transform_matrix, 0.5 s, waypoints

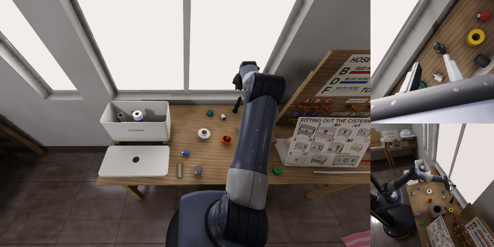R 759 -200 236, 41 -21 -89, -59 -80 -9, 46. Base. Camera 18 153 802, 63 0 -78, 0 -100 0
matrix: 0.690 -0.595 0.413 0.759 -0.562 -0.799 -0.213 -0.200 0.457 -0.085 -0.885 0.236; gripper: 0.046
base: 0.000 0.000 0.000

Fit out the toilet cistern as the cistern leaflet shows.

matrix: 0.770 -0.492 0.406 0.769 -0.431 -0.870 -0.239 -0.227 0.471 0.009 -0.882 0.206
base: 0.000 0.001 -0.001
